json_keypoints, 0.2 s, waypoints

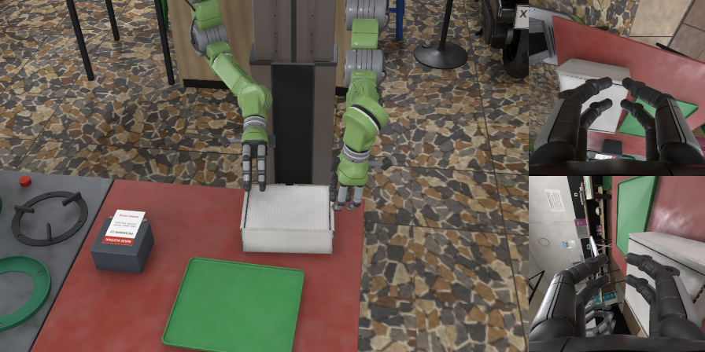R 493 -60 151, 94 7 -34, -34 -3 -94, 24, tips 18 -20 147, 18 20 147, -18 20 147, -18 -20 147. L 551 155 155, 0 -15 -99, 98 17 -3, 13, tips 18 14 147, 18 -14 146, -18 -14 147, -18 14 146. Base. Camera 1579 104 1179, -73 -9 -68, -9 100 -4
{"right": {"points": [380.4, -69.1, 191.9, 500.2, -59.5, 171.4, 485.4, -60.9, 130.4], "thumb": [18.5, -19.9, 147.1], "index": [18.4, 19.7, 146.6], "middle": [-18.4, 19.9, 146.5], "ring": [-18.4, -20.1, 146.6]}, "left": {"points": [551.4, 172.6, 273.6, 567.5, 157.4, 154.5, 535.1, 151.7, 155.4], "thumb": [18.3, 14.5, 146.7], "index": [18.4, -14.4, 146.2], "middle": [-18.4, -14.0, 146.6], "ring": [-18.4, 13.7, 146.3]}, "base": [0.0, 0.0, 0.000]}

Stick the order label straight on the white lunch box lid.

{"right": {"points": [381.0, -74.1, 191.9, 500.8, -64.4, 170.5, 485.0, -65.5, 128.6], "index": [18.4, 19.7, 147.0], "middle": [-18.4, 19.3, 146.4], "ring": [-18.4, -20.3, 146.7]}, "left": {"points": [552.3, 165.0, 273.8, 568.0, 151.5, 154.5, 535.6, 145.6, 155.4], "thumb": [18.3, 14.7, 146.7], "index": [18.4, -14.8, 146.4], "middle": [-18.4, -14.4, 146.7], "ring": [-18.4, 14.1, 146.4]}, "base": [2.6, -33.8, -0.020]}
